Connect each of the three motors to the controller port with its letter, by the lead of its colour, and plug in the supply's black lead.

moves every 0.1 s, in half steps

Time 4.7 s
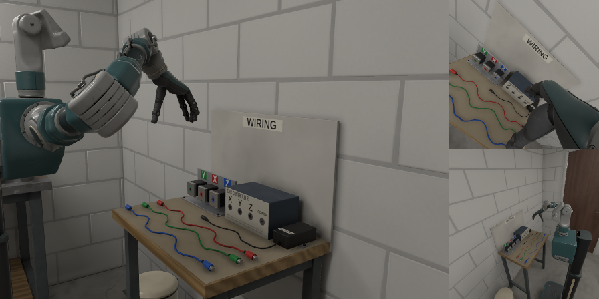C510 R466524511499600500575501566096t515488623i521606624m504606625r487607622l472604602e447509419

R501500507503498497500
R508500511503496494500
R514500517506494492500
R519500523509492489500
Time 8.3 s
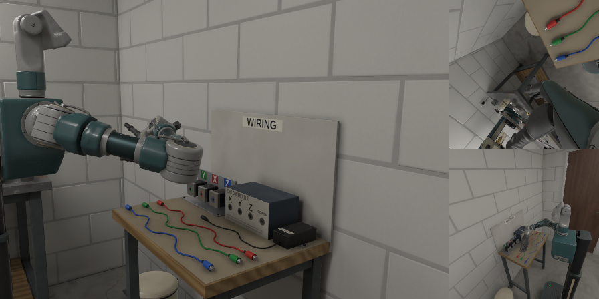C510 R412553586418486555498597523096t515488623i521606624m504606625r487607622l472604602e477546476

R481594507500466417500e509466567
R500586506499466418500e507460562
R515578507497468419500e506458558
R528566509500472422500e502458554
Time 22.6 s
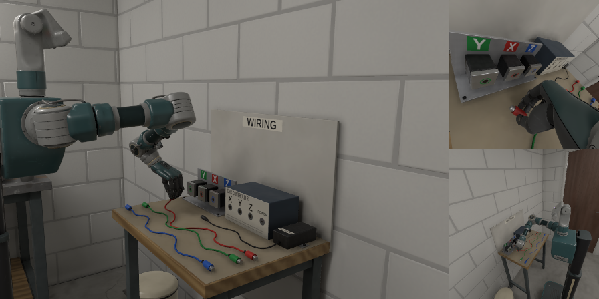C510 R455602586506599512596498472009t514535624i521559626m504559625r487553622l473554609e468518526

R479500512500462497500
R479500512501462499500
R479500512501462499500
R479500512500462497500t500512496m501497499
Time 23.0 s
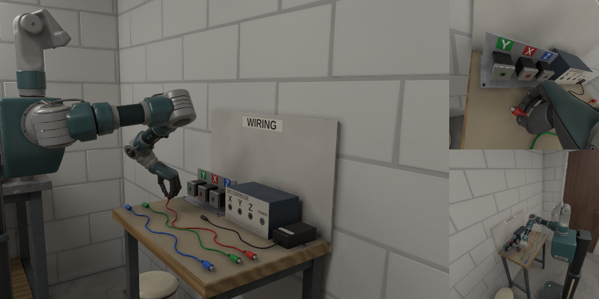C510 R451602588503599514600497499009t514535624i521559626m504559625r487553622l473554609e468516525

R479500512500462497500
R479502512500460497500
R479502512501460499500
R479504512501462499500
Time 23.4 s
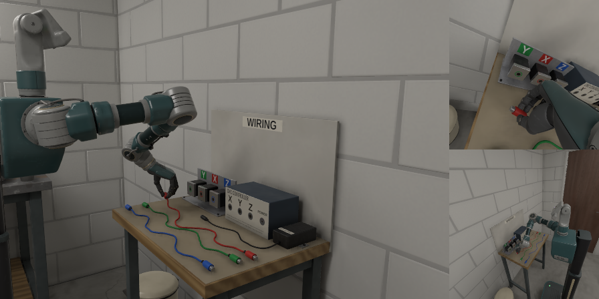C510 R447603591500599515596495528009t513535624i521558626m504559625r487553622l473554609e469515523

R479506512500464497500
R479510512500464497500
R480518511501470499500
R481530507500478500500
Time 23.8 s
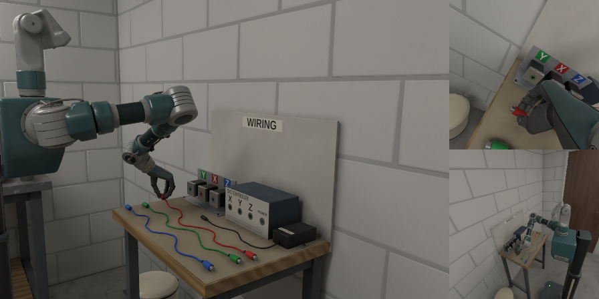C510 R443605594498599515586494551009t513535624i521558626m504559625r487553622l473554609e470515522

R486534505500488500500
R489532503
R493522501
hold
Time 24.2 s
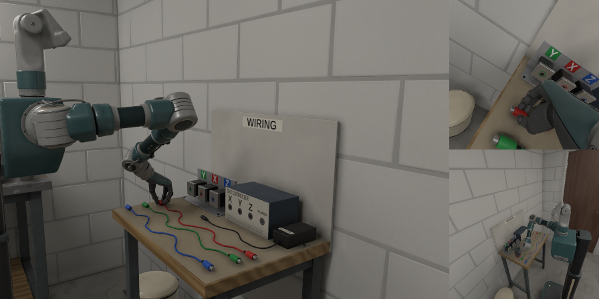C510 R441611594497599515583494555009t513535624i521558626m504559625r487552621l473554609e469519524

Rt502510497i500493498r500499500
Rt502508498i500494498
R499500501500500500500
hold
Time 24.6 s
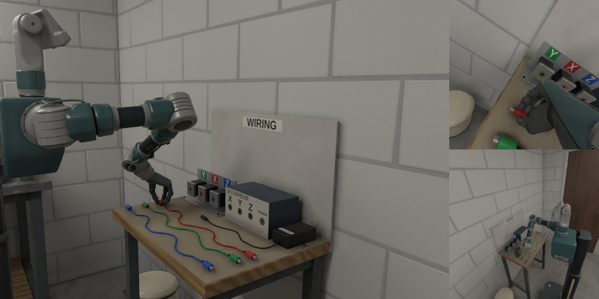C510 R441611594497599515583494555010t514534624i521558626m505559625r487552621l473554609e469519524

R497500500
hold
hold
hold
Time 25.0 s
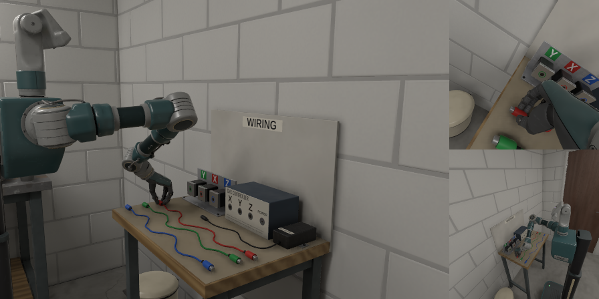C510 R441611595497599515583494555010t514534624i521558626m505559625r487551621l473554609e469519524

Rt501507498i500495499m500498500r500501500
Rt501500499i500502499m499504500r500509501l499507501
Rt501490500i500512500m499512500r500517501l498517501
Rt501484500i500517500m500516500r500520500l499519501
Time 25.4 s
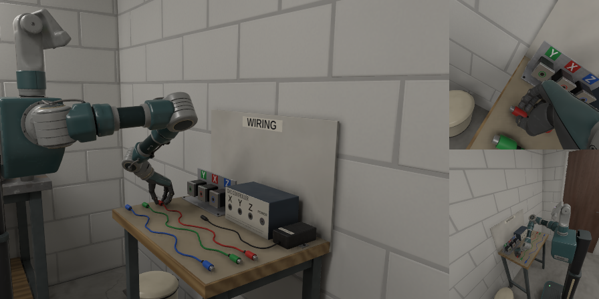C510 R441611594497599515583494555020t515530624i521564625m504566625r487563622l471565610e469519524

Rt500484500i500516500m500513500l500513500
Rt500491500i500509500r500511499l501510499
Rr500506500l501506499
Rm500501500
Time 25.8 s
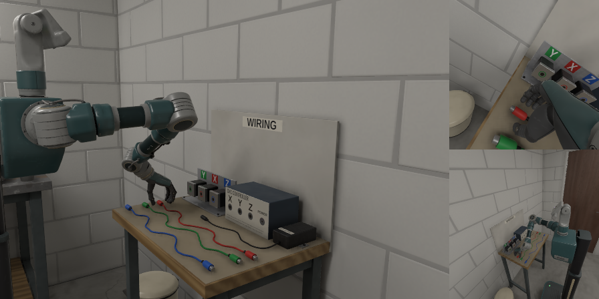C510 R441611594497599515583494555044t515518624i521576626m504576625r487576621l472578610e469519524

hold
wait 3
R497498500
R499492499
R499484499
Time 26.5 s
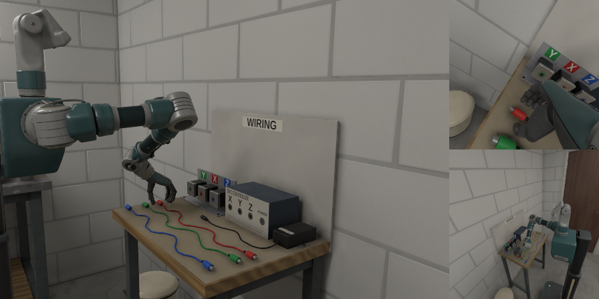C510 R441610594497599515583494555044t515517624i521577626m504576625r487577622l472578609e469519523

R501472499
R503466497
R503466497
R501474499501500499500
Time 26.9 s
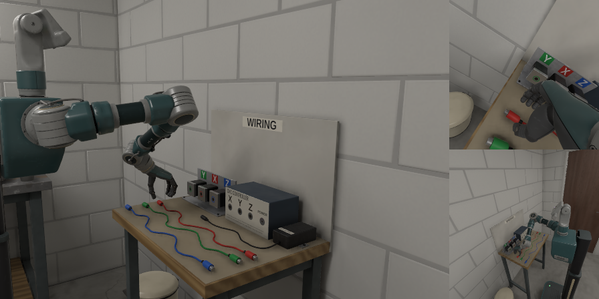C510 R442604594497599516583494555044t515517624i521577626m504576625r487577622l472578609e470515521

hold
hold
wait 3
R499498501
hold
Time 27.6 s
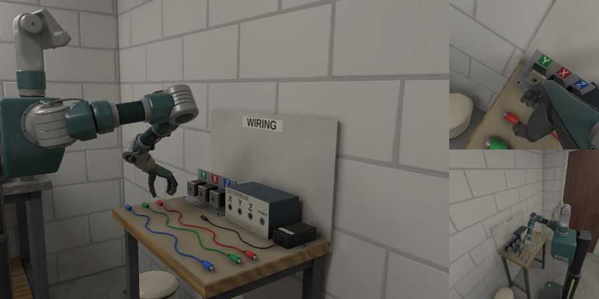C510 R443603594498599516583493555044t515517624i521577626m504576625r487577622l472578609e470514521

hold
hold
R494516500500504500500t500505500i500495500m500496500r500496500l500497500
R492534500499508501500t500506500i500494500m500495500r500495500l500496500
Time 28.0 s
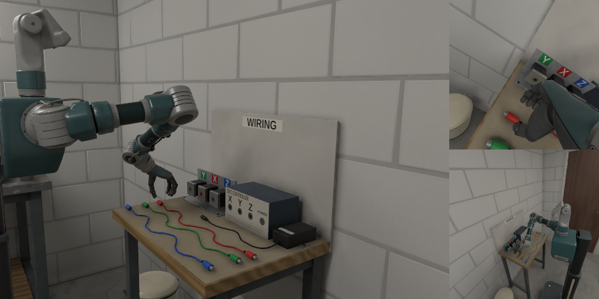C510 R442605594498599516584493554040t515520624i521574626m504574625r487575622l472577609e470514521

R492540500497510500500i500494500r500495500l500496500
R493534501499510499500t500501500i500498500m500501500r500496500l501495500
R493524501500506500500t501514497i499492498m500497499r500497500
R494518500500504500500t500501500i500498500m500498500l500498500
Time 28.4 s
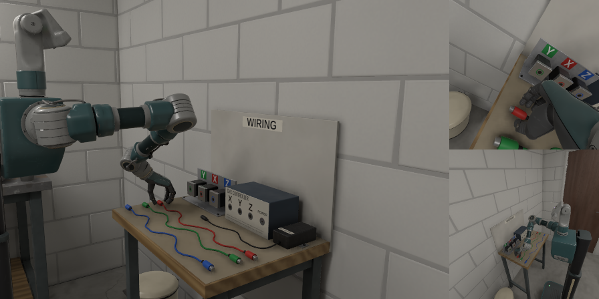C510 R441612594498599515587494549026t515528623i521567625m504571625r487570622l473572609e469520525

R496512498t501512497i500492498m500496499
R497510500t502523491i500487496m500492498
Rt500496501i500502500m500499500
R497502500t499489502i500506501m500501501
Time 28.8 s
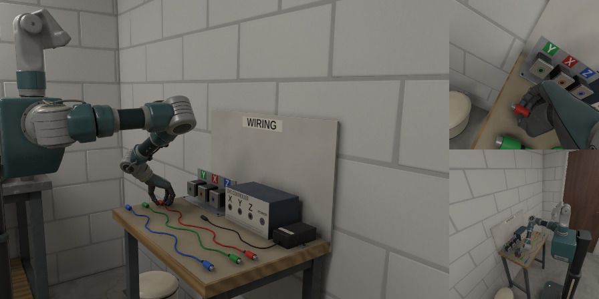C510 R441613594499599515587494548017t516534622i521565624m504567624r487569622l472572609e468522526

Rt499486504i500506502m500503502
Rt499487503i500503501
Rt499488502
Rt500495502i500496500m500497500r500497500l500497500
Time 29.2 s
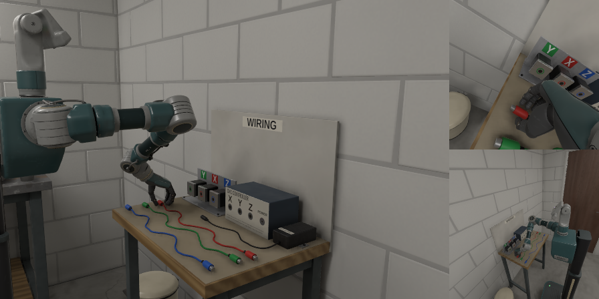C510 R442613594499599515587494548026t515528624i521569626m504569626r487569622l472572609e468522526

R494502497t500501501i500494500m500494500r500495500l500495500
Ri500494500r500495500
Rt500503500i500493499m500494499r500495500l500494500
Rt500504500i500493500m500494500r500495500l500494500
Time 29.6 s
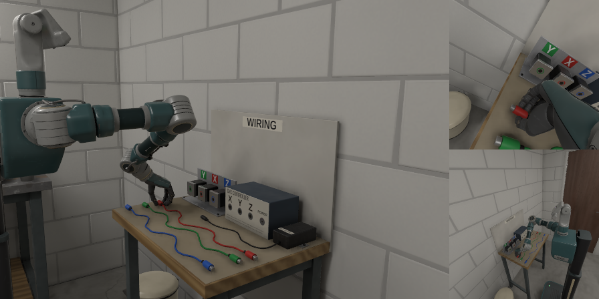C510 R441613594499599515587494549017t515531624i521562625m504562625r487563622l472565610e468522526

R497504500i500494500m500494500r500495500l501494500
Rt500499500i500501500m500495500r500495500l501494500
Rt500505499i500497499m500499499r500493500l500494500
Rt501514495i499492497m500498498r500495500
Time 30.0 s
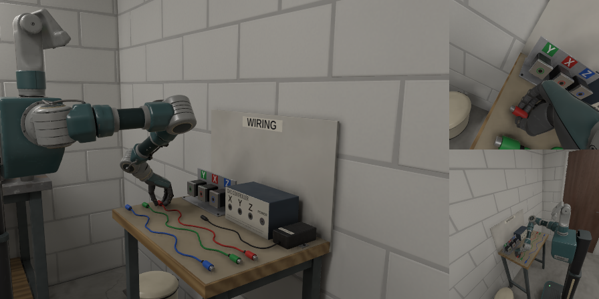C510 R441613594499599515587494549014t515531625i521560626m504559626r487556622l472558610e468522526

R497500500t502523492i499488496m500496497
R499494499t502524491i499487495m501494497r500498500l500498500
R499484499
R499474496500502500500
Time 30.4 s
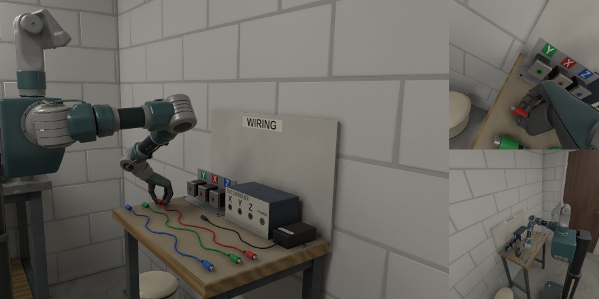C510 R441611594499599515587494548011t516533624i521560626m504559625r487555622l472555610e469521525

R500466494500512500500
R503462492501524501500m500493498
R507464487501534501500e494482506
R512468483500542503500
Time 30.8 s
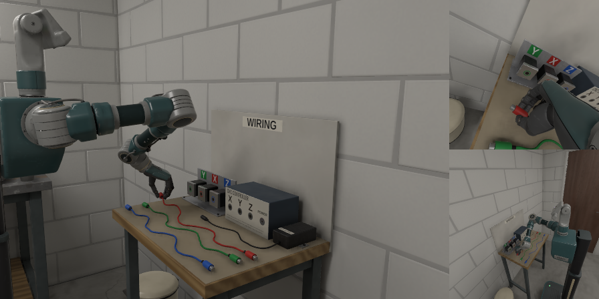C510 R443603592501599515595495531011t516533624i521560626m504559626r487555622l472555610e468517525

R513474479500550503500
R515482478500554503500
R516488476501556501500
R516490473501556501500
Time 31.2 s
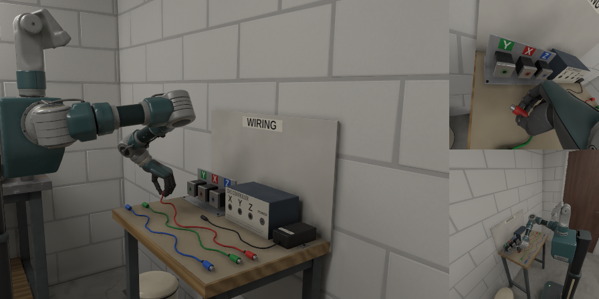C510 R447600587505599515600497492011t516533624i521560626m504559626r487555622l472555610e468517526

R516492473500556503500
R516494473500556503500
R517496475500554503500e497506506
R517494475500554503500e493488510
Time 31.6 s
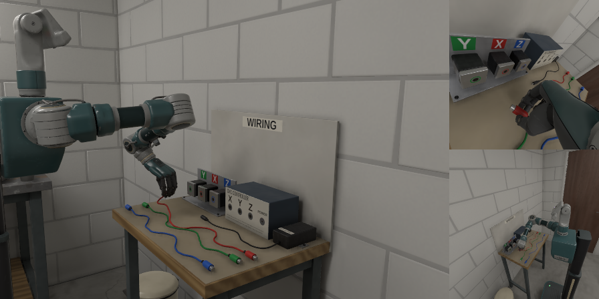C510 R452599581508599512588499453011t516533624i521560626m504559626r487555622l472555610e468519526

R517494475501554501500e497490503
R516494476500550500500e496488504
R515496478499544501500e497482500
R510494485500536503500e499486499
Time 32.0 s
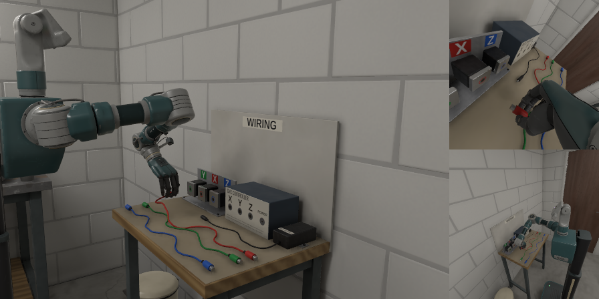C510 R455598576511599509567500426011t516533624i521560626m504559626r487555622l472555610e467516527

R507496487501528501500
R506498492500520500500
R502500496
hold
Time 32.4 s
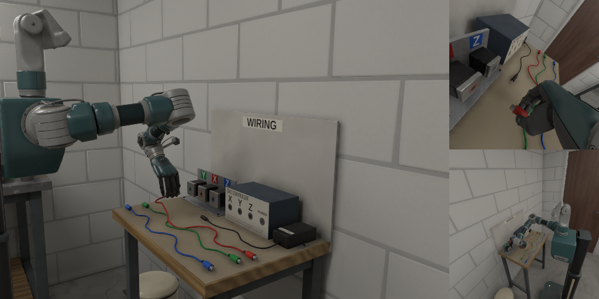C510 R457597575511599508558500418011t516533624i521560626m504559626r487555622l472555610e467516526

R497498500500500500500
hold
R500500500
R513506510499498501500
R529512519497496503500
R545516529497494503500
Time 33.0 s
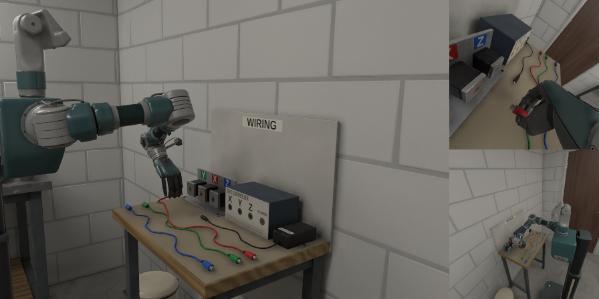C510 R460599577510599507559500419011t516533624i521560626m504559626r487555622l472555610e467517527

R553516535498492504500
R553510535
R547506532
R536502526
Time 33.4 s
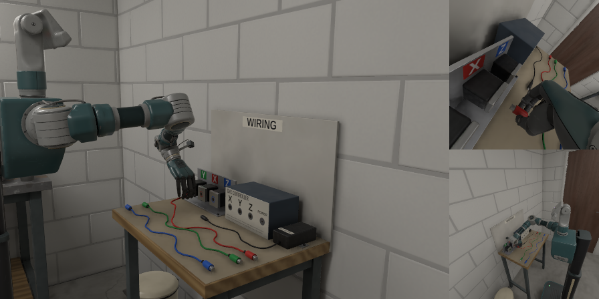C510 R471602584507600507561501421011t516533624i521560626m504559626r487555622l472555610e466520529

R528500520
R518500513
R510500507
R506498506
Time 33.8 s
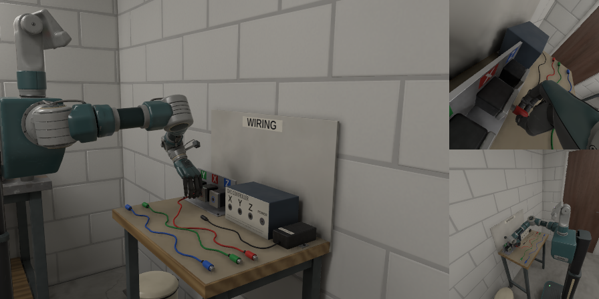C510 R476602587507599507561501421011t516533624i521560626m504559626r487555622l472555610e466521530

R503498506
R503498506
R504498504
hold
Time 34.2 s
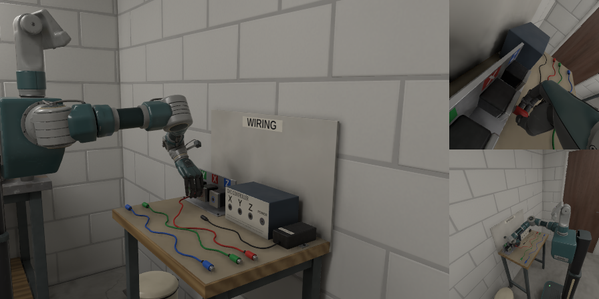C510 R477602588507600507561501421011t515533624i521560626m504559626r487555622l472555610e465521531

hold
R503498503t503528489i499483494m500491496r500497499
R506498506t506541478i499475489m501487494
R505498509t507545474i499473487m501486493l500499500
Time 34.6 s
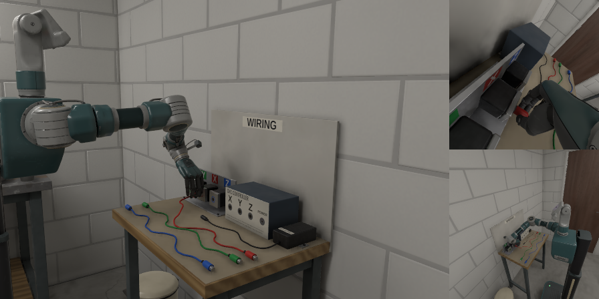C510 R477602589507600507561501421010t515534624i520559626m504559626r487555622l472555610e465521531

R508498511t507546473i499472487m501485493r501497499
R511498514i499471486
R515498519m500484492r501496499l501499500
R518498522t508546473i498470486m501483492r502491496l501498500
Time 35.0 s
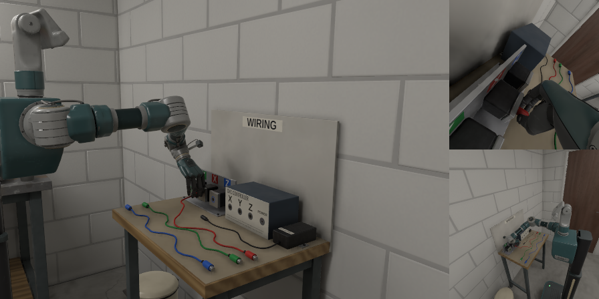C510 R478602590507600506561501421010t514535624i521560626m503560626r487555623l472554610e464522532

R517498520
R517498520
R518498522t509546472i499468485m501482491
hold
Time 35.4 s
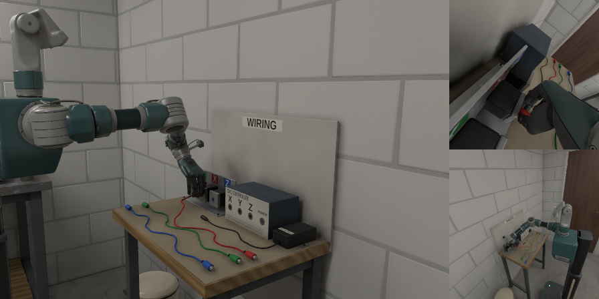C510 R479602591507600505561500421010t512536623i520561627m504561627r488554622l473552610e463523534

R515500516
R507500507503498497500
R497500497
R493500493
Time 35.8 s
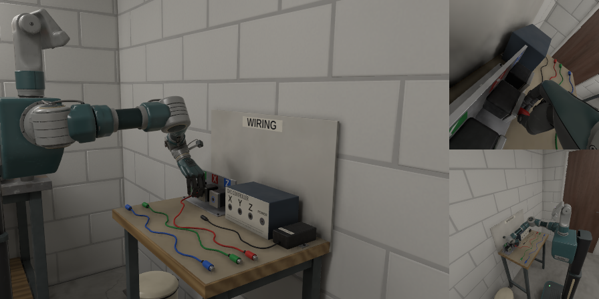C510 R479602590508600506561500421010t513536624i520561627m505560627r488553622l473552610e464522533

R490500490
R489500491
hold
R490500493
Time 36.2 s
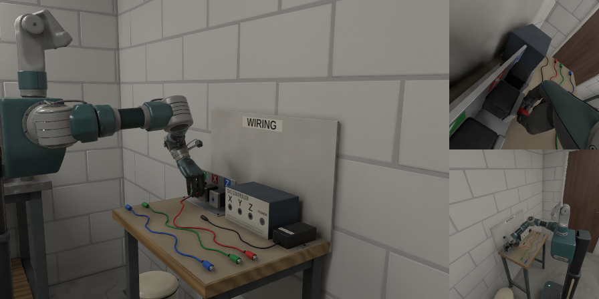C510 R478602590508599507562501421010t514535624i520560627m505560627r488552622l473552610e465521532

hold
Rt508546473
R493500496t506534484i499479491m500490495r499502499l498505501
R494500497t502505497i500499497m499505498r499510500l498515501
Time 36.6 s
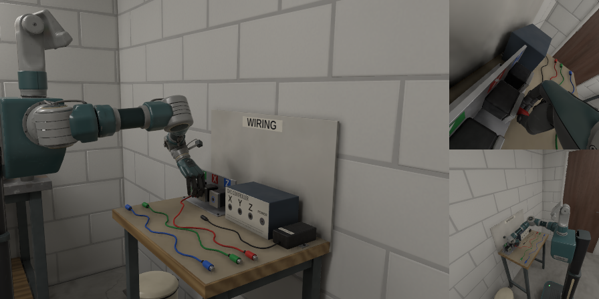C510 R479602590508599507562501421011t513535624i519560627m505560627r488554621l472555610e465521531

Rt501484501i501514499m499515499r499522500l499523500
R493496496t501481501i502516499m499516499r500520500l501520499
R490478493t500479500i502517499m499513500r500516500
R479458490t500491500i501507500m500505500r500506500l501506499
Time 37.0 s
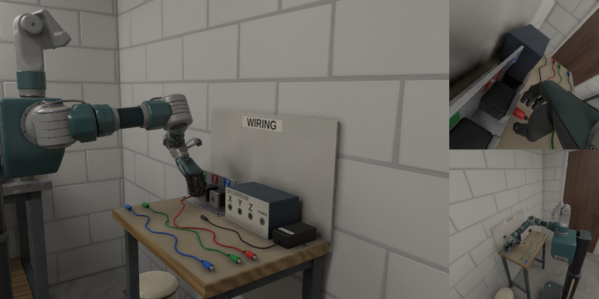C510 R477599588508599507562501421046t515516624i521577625m504577625r487576621l472577610e465520531

R457448478500496500500t500498500i500501500m500501500
R438452468500488500500t500502500
R431472475500470497500
R431496489500454497500i500499500
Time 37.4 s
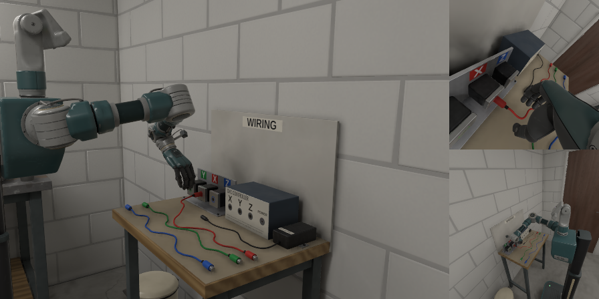C510 R465591583508599508573500432045t515517624i521577625m504577625r487577621l472579609e467513526

R436512500500446497500
R442516506500444497500
R445518506500442497500
R446518505500442497500
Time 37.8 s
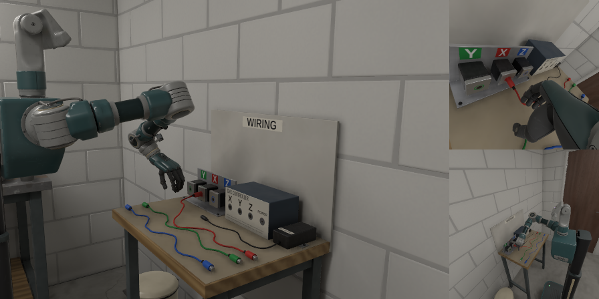C510 R453595584506599512594499467045t515517624i521576625m504577625r487577621l472579609e466511526

R448518506502442496500
R448518506502444496500e496490504
R448518506500444497500
R448518506500444497500
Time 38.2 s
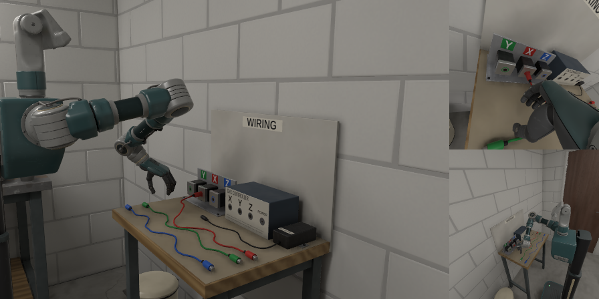C510 R443599585502599514600496508045t515517624i521576625m504577625r487577621l472579609e465509527

R448518506502444496500e509522495
R450518506502446496500e513530490
R456516506500452497500
R463512505500460497500
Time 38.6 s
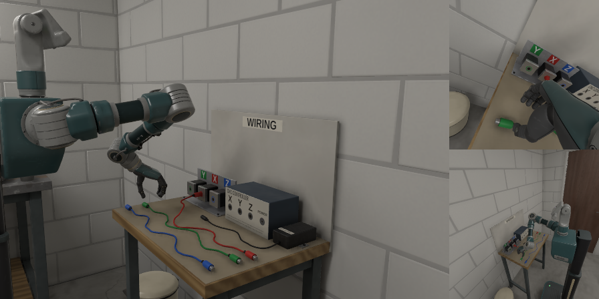C510 R433602586499599515590494544045t515517624i521576625m504577625r487577621l472579609e467513527

R472508505501470499500
R480506502501480499500
R490504501500490500500
R494502500500496500500
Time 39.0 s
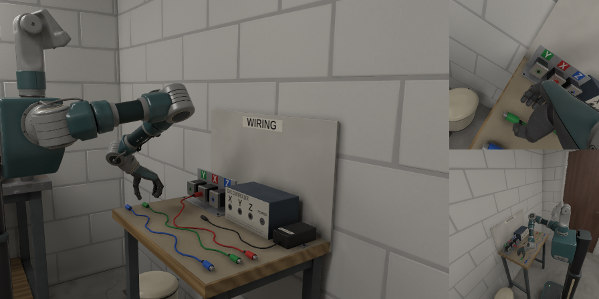C510 R430604587498599515583493555045t515517624i521576625m504577625r487577621l472579609e467513527

R497500500
hold
R497502500t500503500i500497500m500497500r500497500l500497500
R494514500500498500500t500505500i500495500m500495500r500495500l500495500
R494526500m500495500r500495500l500495500
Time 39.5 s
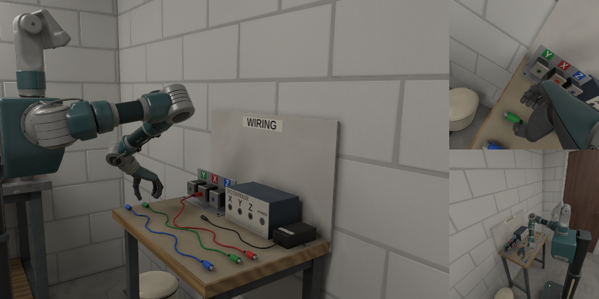C510 R430605587498599515583493556040t515519624i521574625m504574625r487574621l472576609e467514527

R494534500499496501500t500504500i500495500m500495500r500495500l500495500
R494532500t500504500
R494526500t500505499
R494518500500498500500t502523494i499488497m500494498
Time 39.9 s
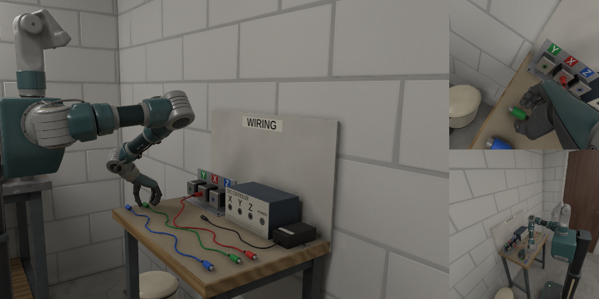C510 R429611587497599515582494557030t515524624i521569625m504570625r487569621l472572609e466519528

R496512501t500502500i500499500m500499500
R497510500t501514496i500492498m500495499e507518493
Rt499488503i501506501m500503501e507520490
Ri500505501
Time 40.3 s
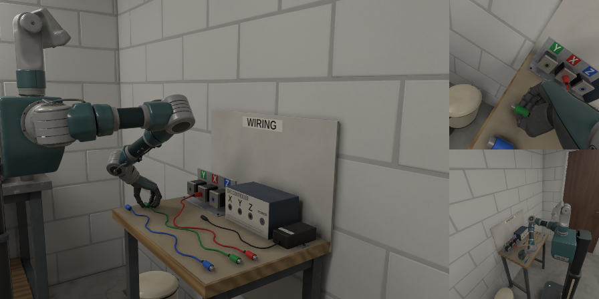C510 R429613587497599515581494558016t516534622i521564624m504566624r487569621l472571609e467522528

Rt499487503i500506501
Rt499486503i500502501m500504502
Rt499486502m500502501
R494504497t499494502i500497500m500498500r500497500l500497500
